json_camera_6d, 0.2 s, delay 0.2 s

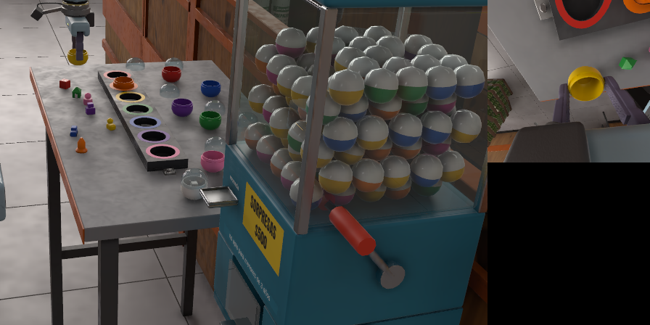R -417 -284 1945, -8 90 43, 34 43 -84, 48. Base. Camera 703, 8 -90 -43
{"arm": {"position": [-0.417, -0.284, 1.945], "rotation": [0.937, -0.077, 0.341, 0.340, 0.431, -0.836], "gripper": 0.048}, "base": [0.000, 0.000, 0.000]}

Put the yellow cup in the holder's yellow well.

{"arm": {"position": [-0.340, -0.251, 1.888], "rotation": [0.937, -0.078, 0.342, 0.341, 0.428, -0.837], "gripper": 0.045}, "base": [0.000, 0.000, 0.000]}
